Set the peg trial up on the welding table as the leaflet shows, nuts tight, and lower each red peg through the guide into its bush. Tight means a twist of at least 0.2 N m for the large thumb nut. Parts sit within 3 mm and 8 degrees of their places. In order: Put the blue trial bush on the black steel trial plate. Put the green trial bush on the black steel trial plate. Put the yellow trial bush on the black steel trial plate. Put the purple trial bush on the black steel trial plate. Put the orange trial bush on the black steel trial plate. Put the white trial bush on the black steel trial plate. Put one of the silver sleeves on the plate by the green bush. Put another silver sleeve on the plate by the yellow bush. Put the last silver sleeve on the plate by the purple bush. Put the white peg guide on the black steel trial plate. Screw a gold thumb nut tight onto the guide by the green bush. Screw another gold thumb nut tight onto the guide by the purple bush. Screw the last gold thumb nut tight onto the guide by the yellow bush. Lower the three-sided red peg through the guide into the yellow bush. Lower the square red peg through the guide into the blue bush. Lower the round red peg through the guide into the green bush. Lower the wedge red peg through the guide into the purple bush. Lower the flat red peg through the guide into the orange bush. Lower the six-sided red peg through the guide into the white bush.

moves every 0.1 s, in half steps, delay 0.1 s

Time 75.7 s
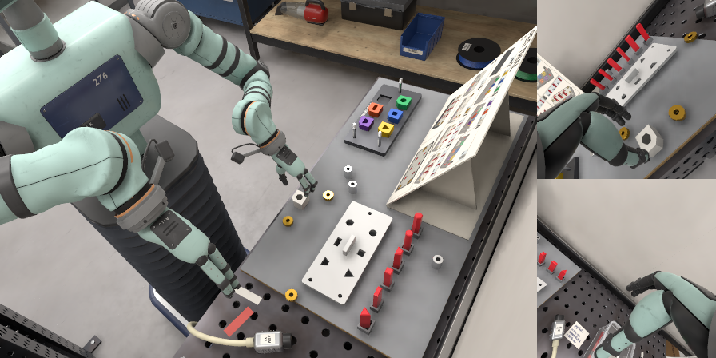C551 R454625313500600500576500435081t513490603i518589604m503589605e365573305 L480696397500600500417500556049t512491605i518430606m503430605e455676481

L500522500
L501532502
L498534501
L498530501t500496500i500502500m500503500
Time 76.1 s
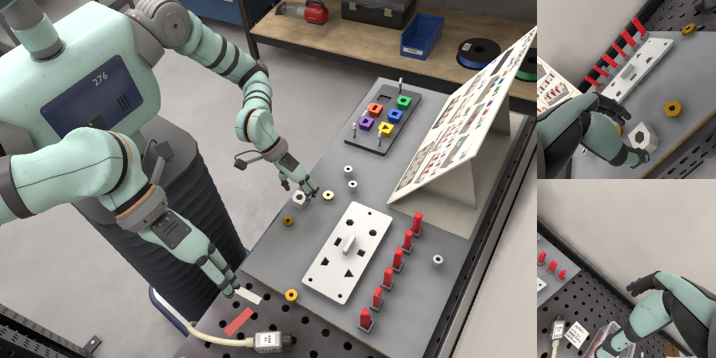C551 R454625313500600500576500435081t513490603i518589604m503589605e365573305 L480702397500600500417500556049t512491605i518430606m503430605e454676482

L498522501500502500500i500501500m500501500
L498514501t501491500i500504500m500502500
Lt500498500m500502500
Lt500495500i500504500m500503500
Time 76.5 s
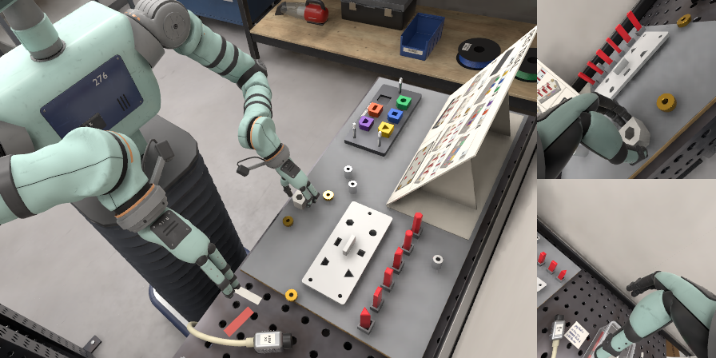C551 R454625313500600500576500435081t513490603i518589604m503589605e365573305 L480707397500600500418500557041t513486605i518432606m503432605e453676483

Lt500502500i500501500m500502500
Lt500496500i500505500m500505500
Lt500496500i500506500m500505500
Lm500505500
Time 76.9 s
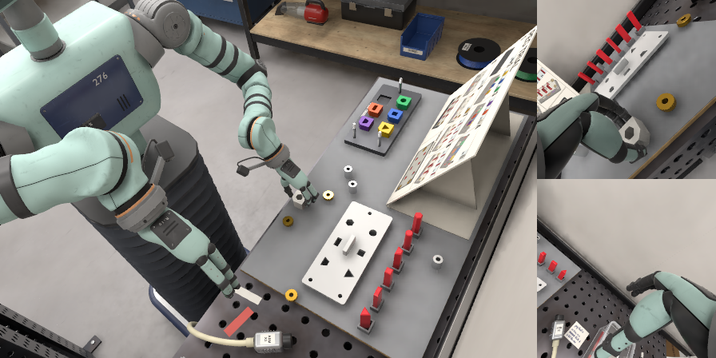C551 R454625313500600500576500435081t513490603i518589604m503589605e365573305 L480707397500600500418500557035t513484605i518437606m503436605e453676483

Lt500498500m500505500
Lm501500500
Lt500492498i500506498m500501499
Lt501485497i500510498m500503499
